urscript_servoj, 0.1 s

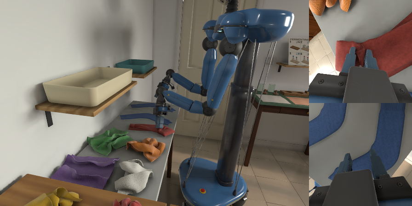R joints 14 -7 125 24 -95 -42, 458 -217 99, 43 31 -85, 57 -82 0, 44. L joints -21 4 103 -30 -113 46, 437 186 37, 3 48 -88, 58 -72 -38, 24. Torso joints 672. Base. Camera 433 1207 577, 3 -94 -35, -100 -5 2
servoj([0.2454, -0.1226, 2.1855, 0.4174, -1.6657, -0.7276]) # right
rq_move(137) # right
servoj([-0.3729, 0.0683, 1.7947, -0.5224, -1.9786, 0.8068]) # left
rq_move(189) # left
set_torso([0.672])
set_base([0.000, 0.000, 0.0000])

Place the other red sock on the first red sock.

servoj([-0.3903, 0.0996, 1.7595, -0.5195, -1.9827, 0.8253]) # left
set_base([0.000, 0.000, -0.0001])
